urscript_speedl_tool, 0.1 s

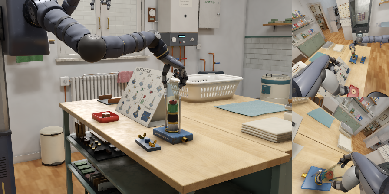R 120 198 1317, -1 100 -2, 97 2 24, 49, tips 19 10 124, 24 74 125, 6 74 125, -10 43 56, -22 41 51. L -230 -157 1638, -8 94 -34, -97 0 23, 47, tips 15 -4 125, 15 -89 126, 6 -43 74, -10 -40 66, -21 -39 59. Camera 436, 0 19 98, 100 0 0

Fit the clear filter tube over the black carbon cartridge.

speedl(in_tool([-0.003, 0.006, 0.129, 0.00, 0.00, 0.00]), a=5) # right
rq_move(165) # right
set_thumb([0.000, 0.000, 0.000]) # right
set_index([0.000, 0.000, 0.000]) # right
set_middle([0.000, 0.000, 0.000]) # right
set_ring([0.000, 0.000, 0.000]) # right
set_little([0.000, 0.000, 0.000]) # right
speedl(in_tool([0.000, 0.000, 0.000, 0.00, 0.00, 0.00]), a=5) # left
rq_move(129) # left
set_thumb([0.000, 0.000, 0.000]) # left
set_index([0.000, 0.000, 0.000]) # left
set_middle([0.000, 0.000, 0.000]) # left
set_ring([0.000, 0.000, 0.000]) # left
set_little([0.000, 0.000, 0.000]) # left
